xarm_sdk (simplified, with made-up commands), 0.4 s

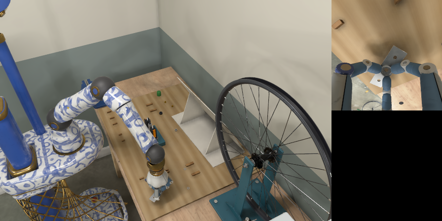R 358 -425 45, 0 -1 -100, 49 -87 0, 21, tips 0 -20 132, 16 9 132, -16 9 132. Base. Camera 127 -1099 1140, 29 69 -66, 90 -42 -4
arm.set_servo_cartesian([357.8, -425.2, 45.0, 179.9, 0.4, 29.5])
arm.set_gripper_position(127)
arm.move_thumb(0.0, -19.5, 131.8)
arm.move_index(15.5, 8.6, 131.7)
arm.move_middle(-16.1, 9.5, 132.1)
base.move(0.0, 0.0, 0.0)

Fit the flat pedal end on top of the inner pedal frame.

arm.set_servo_cartesian([365.8, -404.6, 107.1, 180.4, 0.5, 40.9])
arm.set_gripper_position(37)
arm.move_thumb(0.0, -14.6, 129.1)
arm.move_index(8.3, 5.5, 127.7)
arm.move_middle(-9.2, 5.3, 128.1)
base.move(0.0, 0.1, 0.0)
